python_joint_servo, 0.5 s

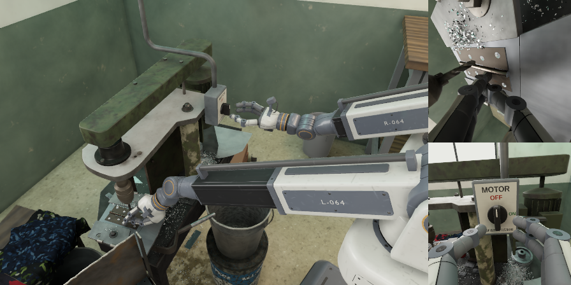R joints -7 59 14 159 -32 -72, 654 -52 946, 95 31 -1, 31 -95 0, 39, tips 0 -29 145, 12 28 146, -12 28 146. L joints 12 63 215 -38 -30 27, 727 397 698, 51 43 -75, -81 -6 -59, 0, tips 0 -22 139, 12 -20 157, -12 -22 157. Torso joints 660. Camera 94 671 1550, 53 -57 -63, -74 -67 -3
right.servo_j([-0.117, 1.037, 0.014, 2.767, -0.556, -1.250])
right.gripper.move(0.039)
right.move_thumb(0.000, -0.029, 0.145)
right.move_index(0.012, 0.028, 0.146)
right.move_middle(-0.012, 0.028, 0.146)
left.servo_j([0.218, 1.099, 0.215, -0.661, -0.523, 0.470])
left.gripper.move(0.000)
left.move_thumb(0.000, -0.022, 0.139)
left.move_index(0.012, -0.020, 0.157)
left.move_middle(-0.012, -0.022, 0.157)
torso.move(0.660)

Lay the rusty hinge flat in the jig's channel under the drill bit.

right.gripper.move(0.040)
left.servo_j([0.220, 1.100, 0.220, -0.654, -0.530, 0.462])
left.move_thumb(0.000, -0.032, 0.132)
left.move_index(0.012, -0.011, 0.155)
left.move_middle(-0.012, -0.019, 0.157)
